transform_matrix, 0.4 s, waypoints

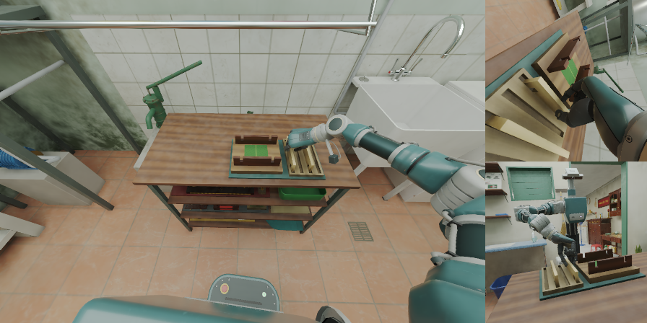R 648 -156 70, 45 4 -89, -10 99 0, 5, tips 21 30 125, 21 65 125, 5 34 76, -9 33 68, -19 34 61. Base. Camera 130 5 598, 62 7 -78, 11 -99 0
matrix: -0.885 -0.102 0.455 0.648 -0.093 0.995 0.043 -0.156 -0.457 -0.004 -0.889 0.070; gripper: 0.005; thumb: 0.021 0.030 0.125; index: 0.021 0.065 0.125; middle: 0.005 0.034 0.076; ring: -0.009 0.033 0.068; little: -0.019 0.034 0.061
base: 0.000 0.000 0.000

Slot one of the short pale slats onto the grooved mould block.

matrix: -0.884 -0.102 0.456 0.648 -0.093 0.995 0.043 -0.156 -0.458 -0.004 -0.889 0.056; thumb: 0.021 0.029 0.125
